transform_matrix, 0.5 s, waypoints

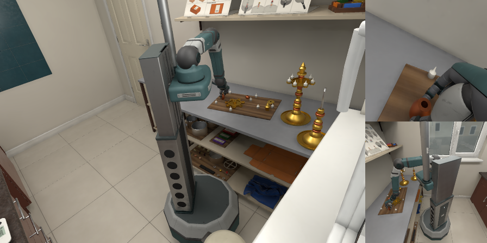R 195 584 38, -24 19 -95, 62 79 0, 14, tips 15 26 124, 15 66 125, 7 44 67. Base. Camera 244 -1036 865, -21 82 -53, 98 15 -15
matrix: -0.749 0.616 -0.242 0.195 0.586 0.787 0.191 0.584 0.308 0.001 -0.951 0.038; gripper: 0.014; thumb: 0.015 0.026 0.124; index: 0.015 0.066 0.125; middle: 0.007 0.044 0.067
base: 0.000 0.000 0.000

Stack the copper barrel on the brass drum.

matrix: -0.749 0.617 -0.242 0.194 0.586 0.787 0.191 0.583 0.308 0.001 -0.951 0.047; gripper: 0.000; thumb: 0.016 0.035 0.122; index: 0.017 0.056 0.122; middle: 0.007 0.045 0.063
